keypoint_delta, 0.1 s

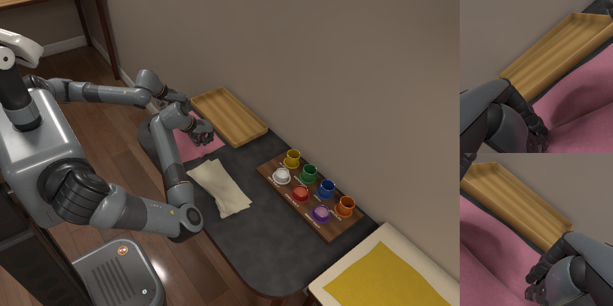R -71 920 899, -1 100 0, 82 1 58, 4, tips 16 36 124, 24 54 126, 6 57 125, -13 40 67. L -168 920 1047, 0 100 0, -82 0 -58, 0, tips 18 -33 122, 23 -44 123, 6 -43 122, -14 -43 57. Base. Camera 965, 3 74 68, 100 -4 0

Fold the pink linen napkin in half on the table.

R494503495479500486521500516t501489499i502516499m500513500r500500500 L500500500t501494498i499503499m500502499r500500500 B500500500
